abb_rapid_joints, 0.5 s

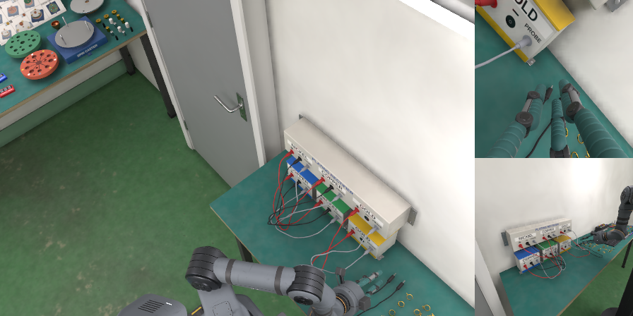R joints 17 125 77 101 -37 -72 112, -32 -508 881, 6 -88 -47, 3 -47 88, 25. Torso joints 843. Base. Camera -430 100 2564, 53 -27 -80, -60 -79 -14
MoveAbsJ [16.8,125.4,76.9,101.3,-37.2,-71.7,111.7], vmax, fine, tool0;
g_MoveTo 24.7;
Set_torso [843.3];
Set_base [0.0,0.0,0.0];

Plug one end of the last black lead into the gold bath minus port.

MoveAbsJ [23.8,118.9,85.7,89.3,-41.1,-69.7,114.3], vmax, fine, tool0;
